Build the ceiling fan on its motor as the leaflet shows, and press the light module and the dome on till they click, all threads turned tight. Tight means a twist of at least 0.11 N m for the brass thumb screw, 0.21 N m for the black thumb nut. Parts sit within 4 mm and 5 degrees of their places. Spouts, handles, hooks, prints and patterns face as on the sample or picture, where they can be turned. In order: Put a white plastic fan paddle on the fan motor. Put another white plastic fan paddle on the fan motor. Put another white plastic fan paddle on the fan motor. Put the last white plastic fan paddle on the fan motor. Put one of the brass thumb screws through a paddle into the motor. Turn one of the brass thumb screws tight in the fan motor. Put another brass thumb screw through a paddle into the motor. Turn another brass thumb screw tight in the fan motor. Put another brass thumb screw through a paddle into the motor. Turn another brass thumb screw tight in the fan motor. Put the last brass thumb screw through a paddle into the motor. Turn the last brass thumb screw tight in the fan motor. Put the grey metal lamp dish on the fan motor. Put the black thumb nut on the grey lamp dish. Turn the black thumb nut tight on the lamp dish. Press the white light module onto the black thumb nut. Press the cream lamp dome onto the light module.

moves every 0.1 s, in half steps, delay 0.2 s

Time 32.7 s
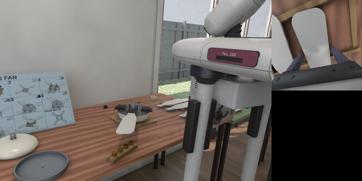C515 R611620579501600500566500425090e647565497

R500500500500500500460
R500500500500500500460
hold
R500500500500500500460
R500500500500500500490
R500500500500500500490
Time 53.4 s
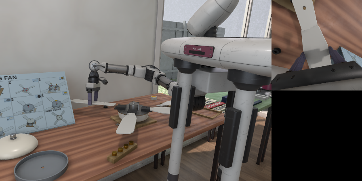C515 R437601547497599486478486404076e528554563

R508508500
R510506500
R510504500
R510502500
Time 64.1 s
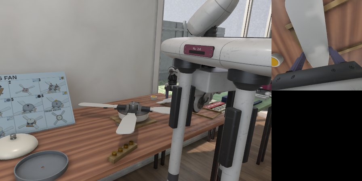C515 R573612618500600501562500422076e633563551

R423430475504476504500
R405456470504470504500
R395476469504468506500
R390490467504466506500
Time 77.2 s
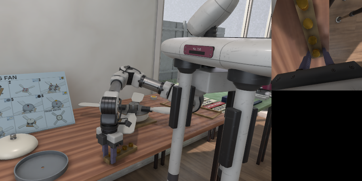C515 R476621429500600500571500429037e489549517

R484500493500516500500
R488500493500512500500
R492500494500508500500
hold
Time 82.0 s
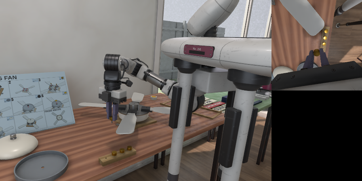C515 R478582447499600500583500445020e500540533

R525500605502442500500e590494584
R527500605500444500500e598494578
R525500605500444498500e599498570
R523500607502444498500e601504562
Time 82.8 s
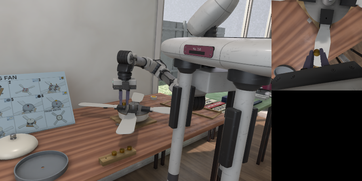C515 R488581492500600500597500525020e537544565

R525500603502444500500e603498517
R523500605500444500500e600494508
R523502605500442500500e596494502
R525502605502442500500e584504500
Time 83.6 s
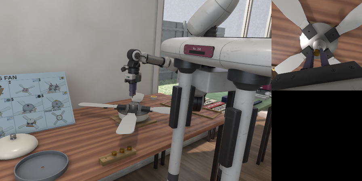C515 R499582537499600500546500589020e579544572

R512544556500468500500
R505544526502484500500
R500528508
hold
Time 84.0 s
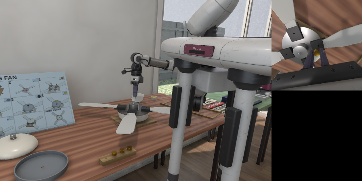C515 R503589554500600499516501599020e589549572

hold
hold
R500502500500492500500
R500506500500480500500
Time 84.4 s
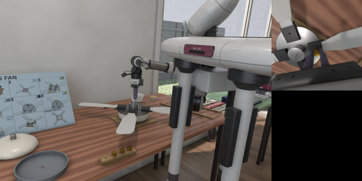C515 R503593556500600501513499599020e590551572

R500510500500478500500
R500512500500488500500
R500512500
R500512500
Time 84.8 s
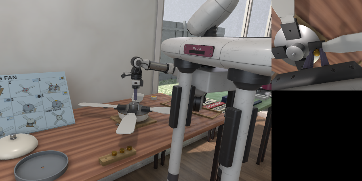C515 R503594556500600501502499600020e590553572

R500512500
R500512500
R500510500
R500510500
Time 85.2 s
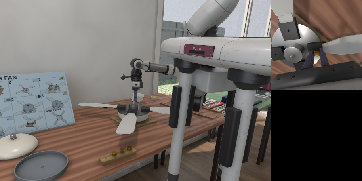C515 R503597556500600501501499600020e590554573

R500508500
hold
R500500500
hold
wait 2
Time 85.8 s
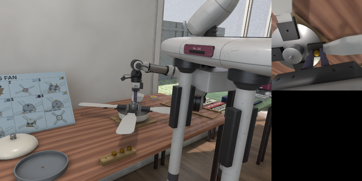C515 R503598555500600500501500600020e590555573

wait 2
R500500500500508500490
R500500500500550500500
R500500500500594500500
R500500500500616500500
R500500500500622500500
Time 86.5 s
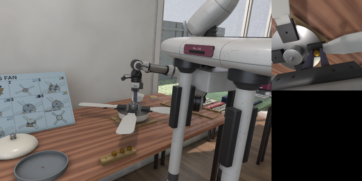C515 R503598555500600501516500599020e590554572

R500500500500622500500
R500500500500622500500
R500502500500622500500
R500502500500622500500e500478492
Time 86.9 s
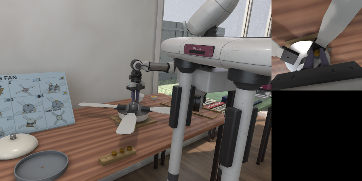C515 R503598556500600501586500551020e591546570

R500502500500622500500e502484494
R500502500500622500500e500504502
R500502500500622500500e500500500
R500502500500622500500e500506502
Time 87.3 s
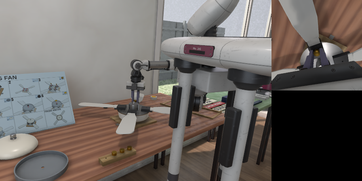C515 R503598556500600500594500465020e592540568

R500502500500624500500e500498498
R500502500500624500500e500508502
R500502500500622500500e500500500
R500502500500622500500e500506502
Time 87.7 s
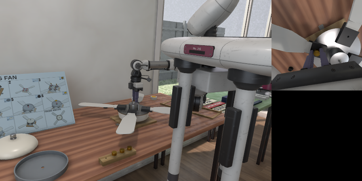C515 R503598556500600500531500405020e592540568

R500502500500622500500e500496498
R500502500500622500500e500506502
R500502500500622500500e500498500
R500502500500622500500e498506502
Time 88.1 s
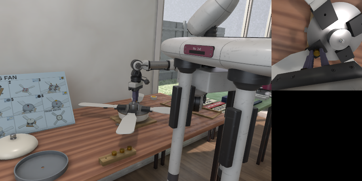C515 R503598555500600500445500417020e592540568

R500502500500622500500e500496498
R500502500500622500500e498506502
R500502500500624500500e498496498
R500502500500616500510
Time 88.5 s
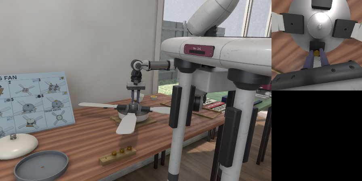C515 R503598555499600500400499491020e592540568

R500502500500574500508
R500502500500522500500
R500500502500456500500
R500500500500406500500e497540516
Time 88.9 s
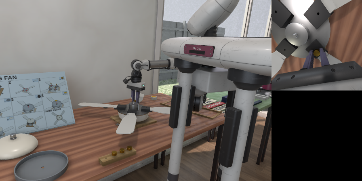C515 R503598555499600500422499562028e592537567

R500500500500382500500
R500500500500378500500
R500500500500378500500e491546514
R500500500500378500500
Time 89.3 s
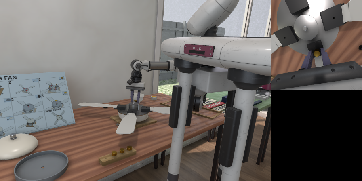C515 R503599555499600500401499513028e592543569

R500500502500376500500
R500500500500376500500
R500500500500378500500e498506502
R500500500500378500500
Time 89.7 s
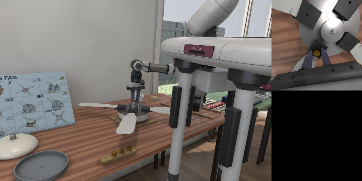C515 R503598556500600499429500430028e591552572

R500500500500378500500e500490498
R500500500500378500500e502498500
R500500500500378500500e502498500
R500500500500378500500e502492498
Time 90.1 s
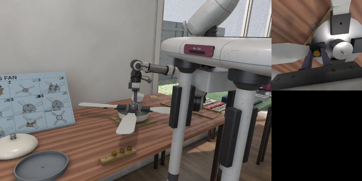C515 R503599556500600500510500401028e590554573

R500500500500378500500
R500500500500378500500e502500500
R500500500498376500500e500500500
R500500500500376500500e500502500
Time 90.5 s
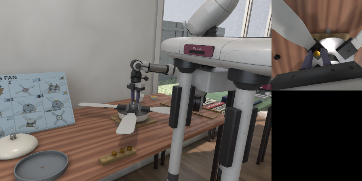C515 R503598556500600501584500446028e590553572

R500500500500378500500e500494498
R500500500500378500500
R500500500500378500500e500500500
R500502500500386500500e504498500
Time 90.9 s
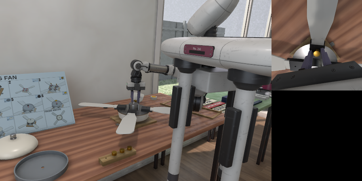C515 R503599556500600500595500532028e590553572

R500500500500428500500
R500500500500472500500
R500500500
hold
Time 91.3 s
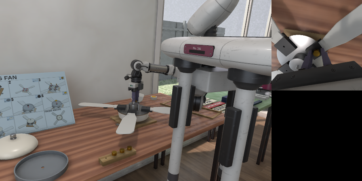C515 R503599556500600500546500589028e590554573

R500500500500502500484
hold
R500500500500510500500
R500500500500552500500
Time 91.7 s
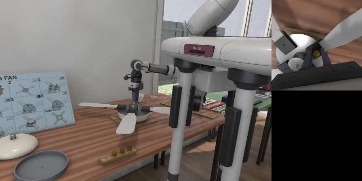C515 R503599556500600500546500589028e590554573

R500500500500596500500
R500500500500618500500
R500500500500622500500e505452486
R500500500500622500500
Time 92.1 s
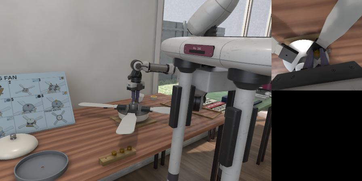C515 R503599555500600500581500559020e591551572

R500500500500622500500
R500500500500622500500e500484494
R500500500500622500500e500490496
R500500500500622500500e500506502
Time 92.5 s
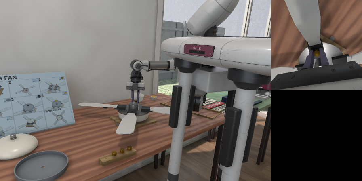C515 R503599556500600500596500473020e592541569

R500500500500622500500
R500500500500622500500e500500500
R500500500500624500500e500500500
R500500500500624500500e500510504
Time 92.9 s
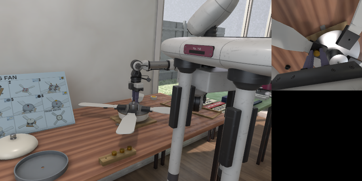C515 R503599556500600500540500408020e592540568

R500500500500622500500e500500500
R500500500500622500500e500502500
R500500500500622500500e500494498
R500500500500622500500e500504502
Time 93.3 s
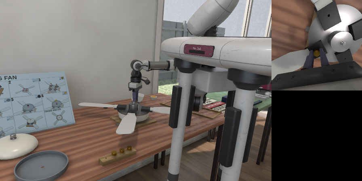C515 R503599556500600500453500412020e592541568

R500500500500622500500e498496498
R500500500500622500500e500504500
R500500500500624500500e500498498
R500500500500624500500e500504502
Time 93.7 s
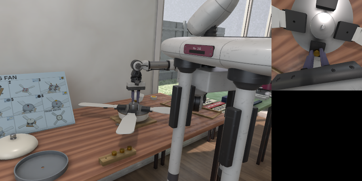C515 R503599556500600500402500482020e592540568

R500500500500614500510e500500500
R500500500500574500508
R500500500500522500500
R500500500500456500500
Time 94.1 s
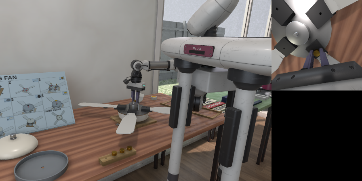C515 R503599556500600500421500561020e592541568

R500500500500404500500
R500500500500382500500e493546516
R500500500500378500500
R500500500500378500500
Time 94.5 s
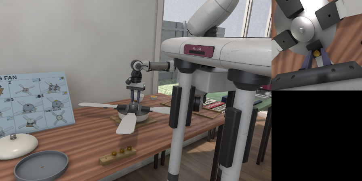C515 R503599556500600500403500525028e592543569

R500500502500378500500
R500500500500378500500
R500500500500378500500e498508502
R500500500500378500500
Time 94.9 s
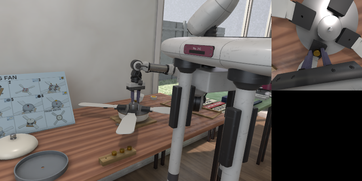C515 R503599556500600500420500440028e591552572

R500500500500378500500e502490498
R500500500500376500500
R502498500500376500500e500500500
R500500500498378500500e500492498
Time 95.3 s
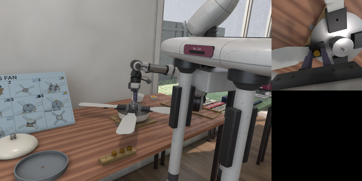C515 R503599556500600500508500400028e590554573

R500500500500378500500
R500500500500378500500e502498500
R500500500500378500500e502500500
R500500500500378500500e500508502
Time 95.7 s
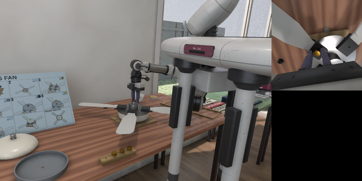C515 R503599555500600500576500435028e590554573

R500500500498378500500e504500500
R500500500500378500500
R500500500500378500500e498494498
R498500500500376500500e500492498
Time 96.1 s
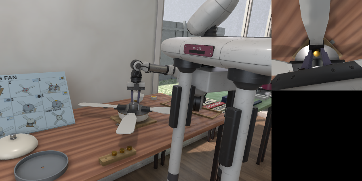C515 R503599556500600500598500519028e590554573

R500500500500386500500
R500500500500428500500
R500500500500472500500
hold
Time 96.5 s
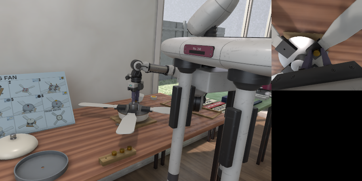C515 R503599555500600500552500586028e590554573

hold
R500500500500502500484
R500500500500510500500
R500500500500552500500
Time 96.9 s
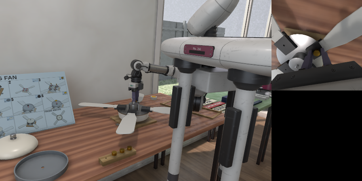C515 R503598556500600500547500588028e590556573

R500500500500596500500
R500500500500618500500
R500500500500622500500
R500500500500622500500
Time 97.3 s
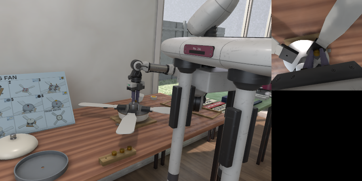C515 R503598555500600500582500557020e591552572

R500500500500622500500
R500500500500622500500
R500500500500622500500e502478492
R500502500500622500500e500488496
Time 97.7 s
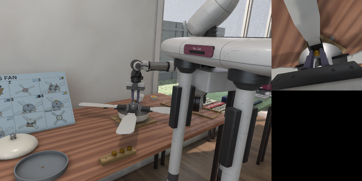C515 R503598555500600500596500472020e592544570

R500502500500624500500e500504502
R500502500500624500500e500498500
R500502500500622500500e500506502
R500502500500622500500e500496498
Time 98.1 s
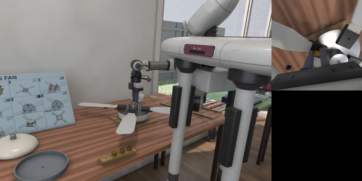C515 R503599556500600500537500407020e592540568

R500502500500622500500e500506502
R500502500500622500500e502500500
R500502500500622500500e500506502
R500502500500622500500e502496498
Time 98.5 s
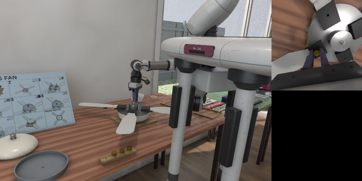C515 R503599556500600500451500413020e592540568

R500502500500622500500e500506502
R500502500500624500500e502500500
R500502500500624500500e500506502
R500502500500622500500e500496498
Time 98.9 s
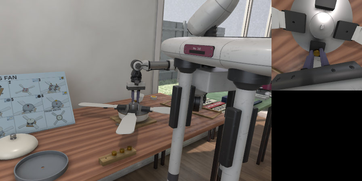C515 R503599556500600500401500484020e592540568

R500502500500614500510
R500502500500574500508
R500502500500522500500
R500502500500456500500
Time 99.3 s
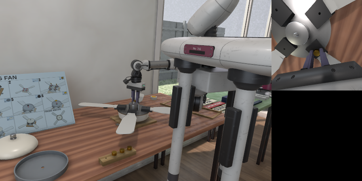C515 R503599556500600500422500563020e592538568

R500500500500404500500e497542516
R500498500500382500500
R500500500500378500500
R500500500500378500500
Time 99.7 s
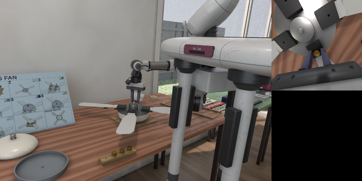C515 R503599555500600500404500527028e592541569

R500500500500378500500
R500500502500378500500e491544512
R500500500500378500500e492536510
R500500500500378500500e498506502
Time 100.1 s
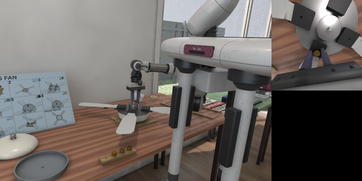C515 R503599556500600500426500433028e591552572

R500500500500376500500
R500500500500376500500e500492498
R500500500500378500500e500492498
R500498500500378500500
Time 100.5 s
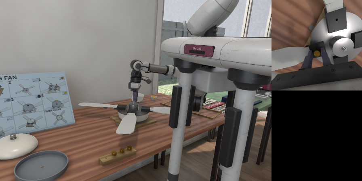C515 R503599555500600500495500400028e590554573

R500500500498378500500e500500500
R500500500498378500500
R500498500500378500500e502484496
R500500500500378500500
